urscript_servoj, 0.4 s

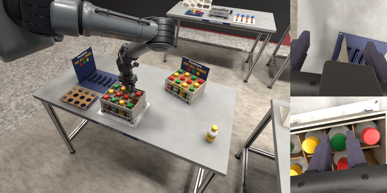R joints 74 40 -121 107 -42 -33 -47, 399 -185 135, 23 6 -97, 26 -97 0, 27. L joints 33 2 28 79 -37 -109 28, 576 392 285, 7 0 -100, 32 -95 2, 94. Torso joints 651. Base. Camera -164 -766 826, 56 46 -68, 64 -77 1
servoj([1.2913, 0.6960, -2.1113, 1.8705, -0.7325, -0.5805, -0.8248]) # right
rq_move(182) # right
servoj([0.5698, 0.0398, 0.4824, 1.3766, -0.6393, -1.9071, 0.4946]) # left
rq_move(0) # left
set_torso([0.651])
set_base([0.000, 0.000, 0.0000])

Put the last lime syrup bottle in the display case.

servoj([1.2767, 0.6902, -2.1153, 1.8522, -0.7128, -0.5823, -0.8400]) # right
rq_move(255) # right
servoj([0.5703, 0.0399, 0.4826, 1.3758, -0.6393, -1.9067, 0.4945]) # left
set_base([0.000, 0.000, -0.0001])
